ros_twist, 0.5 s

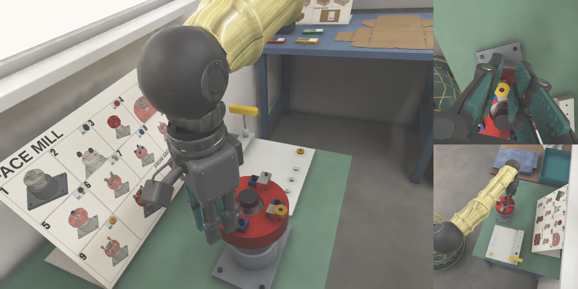R 775 203 186, 0 0 -100, 75 -66 1, 17. Base. Camera 658 434 522, 30 -73 -61, -95 -28 -14

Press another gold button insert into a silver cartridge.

twist: {linear: {x: 0.000, y: 0.000, z: 0.000}, angular: {x: 0.00, y: 0.00, z: 0.00}}
gripper: {position: 0.000}
cmd_vel: {linear: {x: 0.000, y: 0.000}, angular: {z: 0.000}}
